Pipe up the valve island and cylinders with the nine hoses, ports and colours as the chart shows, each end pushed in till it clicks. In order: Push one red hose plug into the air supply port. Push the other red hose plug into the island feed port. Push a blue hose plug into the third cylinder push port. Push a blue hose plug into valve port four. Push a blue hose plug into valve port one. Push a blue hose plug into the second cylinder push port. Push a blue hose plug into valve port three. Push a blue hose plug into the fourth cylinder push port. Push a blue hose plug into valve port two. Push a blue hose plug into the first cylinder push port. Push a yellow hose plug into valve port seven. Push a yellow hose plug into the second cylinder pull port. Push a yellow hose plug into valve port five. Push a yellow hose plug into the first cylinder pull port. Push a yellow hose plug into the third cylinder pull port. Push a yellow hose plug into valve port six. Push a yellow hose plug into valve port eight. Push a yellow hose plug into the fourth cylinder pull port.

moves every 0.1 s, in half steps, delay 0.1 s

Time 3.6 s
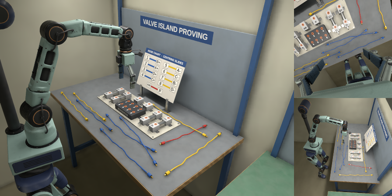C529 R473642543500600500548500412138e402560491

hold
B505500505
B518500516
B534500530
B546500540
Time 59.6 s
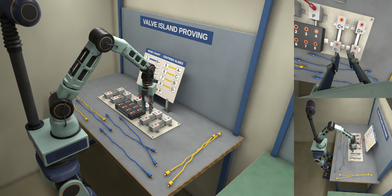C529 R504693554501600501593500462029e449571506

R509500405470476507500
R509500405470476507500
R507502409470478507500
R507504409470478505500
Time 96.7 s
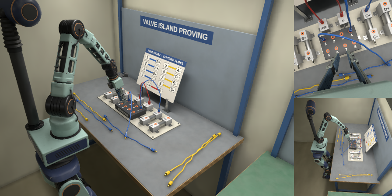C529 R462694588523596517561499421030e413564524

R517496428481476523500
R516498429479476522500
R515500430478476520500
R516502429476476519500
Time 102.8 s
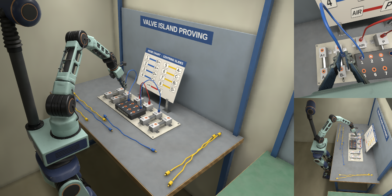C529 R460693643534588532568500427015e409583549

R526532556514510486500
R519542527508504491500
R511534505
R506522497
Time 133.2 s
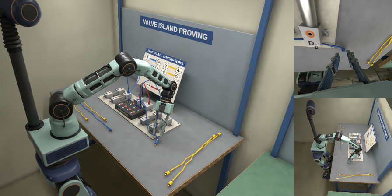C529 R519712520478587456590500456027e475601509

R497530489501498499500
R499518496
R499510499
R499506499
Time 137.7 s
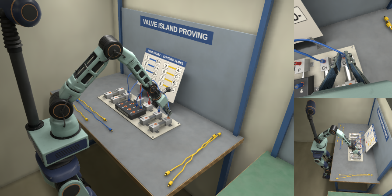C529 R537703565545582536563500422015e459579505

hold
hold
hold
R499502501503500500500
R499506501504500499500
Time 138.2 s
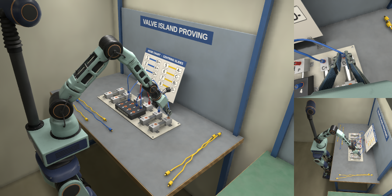C529 R537703565545582536563500422015e459579505

R499508501
R499508501
R500510500
R501512499
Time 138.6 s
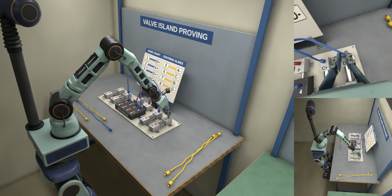C529 R537704565545581538563501422015e460580504

R499514499
R497516500
R497516500
hold
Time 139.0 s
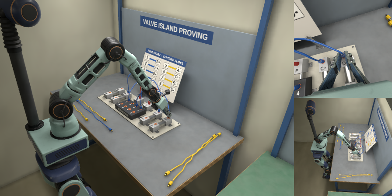C529 R537706565546580538563501422015e461581505

hold
hold
R497514500497498503500
R497522500
R497528500499500504500
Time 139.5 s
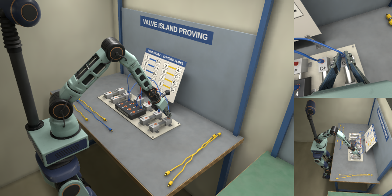C529 R537707565546581538563500423015e462582505

R499534499497500506500
hold
R496526499
hold
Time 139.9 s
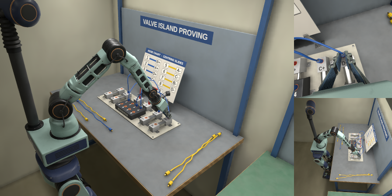C529 R537709565545581538563501423015e463583505

hold
R497512500497500503500
R497500500499500501500
R499496499500500500500
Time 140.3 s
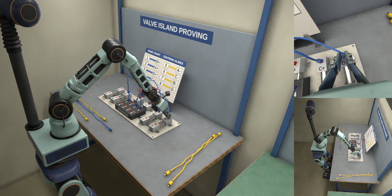C529 R537709565546580538563501423015e463583506

hold
R499494499
hold
hold
R499494499500500500514
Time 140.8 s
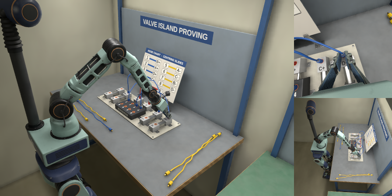C529 R537709565546581538563501423015e462582505

hold
hold
hold
R501502501
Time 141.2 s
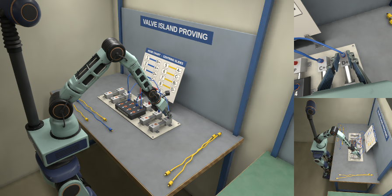C529 R537708565546580538563501423029e462582505

hold
R494492497499498501500
R487480490497496503500
R473462482493490507500
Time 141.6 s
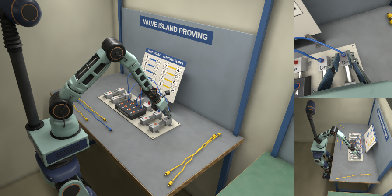C529 R536707565545581538564501423029e462582505

R456448477489482511500
R445452477485478516500
R439466482482476519500
R438480490480474517500
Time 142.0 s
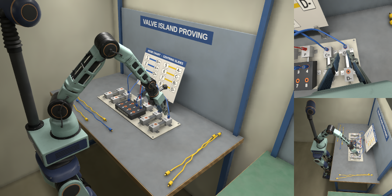C529 R526697560532588535574500432029e456574496

R436486494480474517500
R436490497479474516500
R438492498479474513500
R438494498479474513500
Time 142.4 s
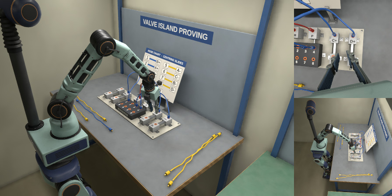C529 R512694558516595525585499448029e453571493

R436496497479474513500
R438496498478474512500
R436496499476474510500
R438498501475474509500
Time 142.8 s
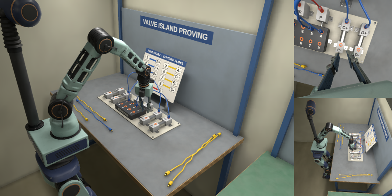C529 R498693558504599511594500466029e450570497

R436498499475474506500
R436500499475476506500
R435500501476476505500
R435502501475474503500
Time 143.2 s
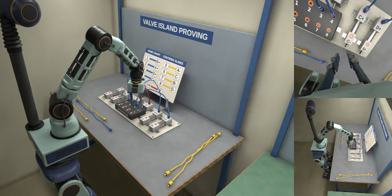C529 R484693558499600492599500485029e447569504

R435502498475474503500
R436502499476474502500
R436502499475474500500
R436504499475474498500
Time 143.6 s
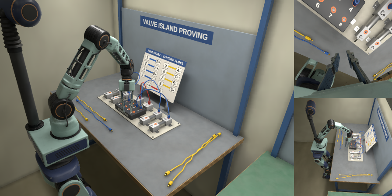C529 R470693558502597474600500505029e443570511

R436506499475476498500
R438506498476476496500
R438508498474474495500
R439510497476474493500
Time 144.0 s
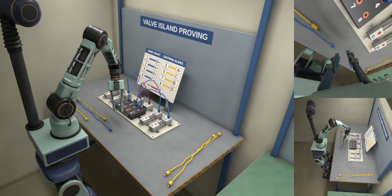C529 R456694558511590457597499524029e439572521

R442514497477474492500
R446516495477476492500
R449522495476476490500
R459534494477474489500
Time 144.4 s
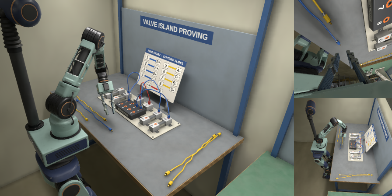C529 R443698557526580445590500543029e434577533

R472546489480474489500
R487552487483478489500
R500550489487484490500
R503540491490488493500
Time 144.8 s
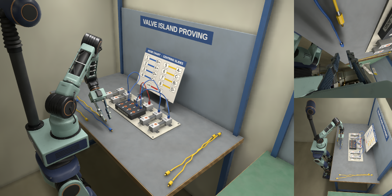C529 R438708554543568440581500559029e428587548

R504526493494492497500
R503512497499496499500
R501504499
hold
